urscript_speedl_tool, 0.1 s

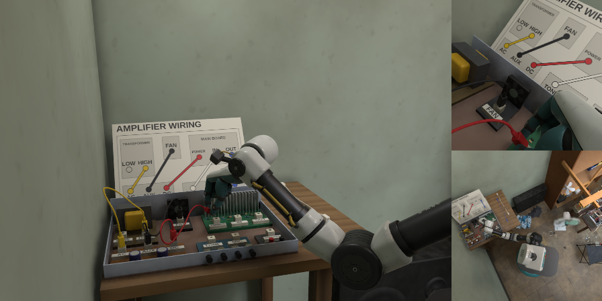R -48 369 935, -29 96 0, -52 -15 84, 1, tips 15 35 124, 16 58 126, 7 45 62, -10 42 56, -22 42 51. Base. Camera 440, -1 22 98, 100 2 0

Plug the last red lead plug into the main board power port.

speedl(in_tool([-0.055, 0.055, -0.059, -0.23, 0.71, 0.74]), a=5)
rq_move(255)
set_thumb([0.000, 0.000, 0.000])
set_index([0.000, 0.000, 0.000])
set_middle([0.000, 0.000, 0.000])
set_ring([0.000, 0.000, 0.000])
set_little([0.000, 0.000, 0.000])
set_base([0.000, 0.000, 0.00])
